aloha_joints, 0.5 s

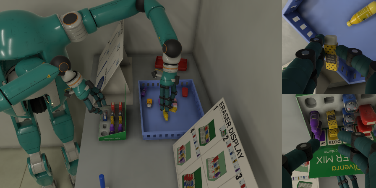R joints 89 10 -64 99 62 -76 -48, 345 228 134, 21 47 -86, -89 46 4, 26, tips 0 -22 145, 12 21 146, -12 21 146. L joints 81 105 -88 99 -66 56 120, 430 487 120, 28 -18 -94, -38 88 -28, 14, tips 0 18 143, 12 -14 157, -12 -12 156. Torso joints 485. Base. Camera 1104 35 862, -68 34 -65, 43 90 2
[1.416, 1.837, -1.528, 1.733, -1.160, 0.977, 2.093, 0.11, 0.000, 0.018, 0.143, 0.012, -0.014, 0.157, -0.012, -0.012, 0.156, 1.547, 0.180, -1.121, 1.736, 1.081, -1.333, -0.833, 0.20, 0.000, -0.022, 0.145, 0.012, 0.021, 0.146, -0.012, 0.021, 0.146, 0.485, 0.000, 0.000, 0.000]

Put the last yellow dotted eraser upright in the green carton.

[1.425, 1.762, -1.419, 1.868, -1.238, 0.872, 1.523, 0.00, 0.000, 0.013, 0.142, 0.012, -0.012, 0.157, -0.012, -0.009, 0.156, 1.507, 0.163, -0.905, 1.467, 1.152, -1.330, -0.462, 0.20, 0.000, -0.023, 0.145, 0.012, 0.020, 0.146, -0.012, 0.020, 0.146, 0.485, 0.000, 0.000, 0.000]
